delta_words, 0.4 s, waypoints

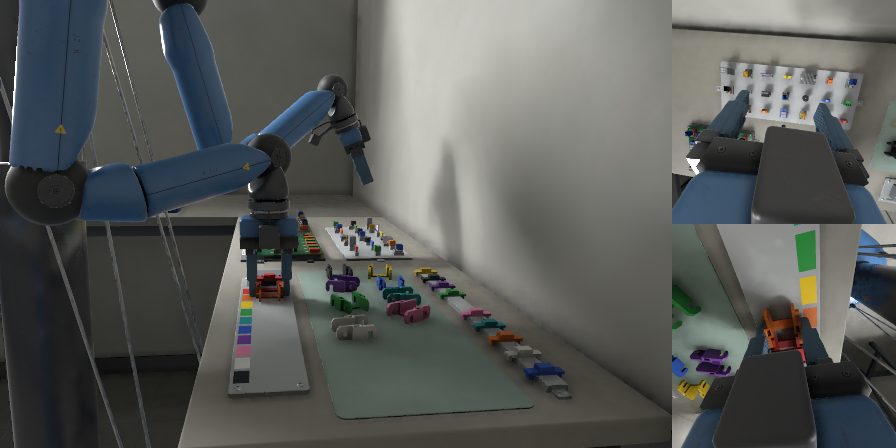R -109 260 840, 1 100 0, -99 1 -14, 46. L 75 96 1311, 38 91 18, 7 16 -98, 94. Base. Camera 278, 0 17 99, 100 -2 0

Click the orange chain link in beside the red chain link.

R right 0 tipaway 0 open 15 L right 0 B500500500
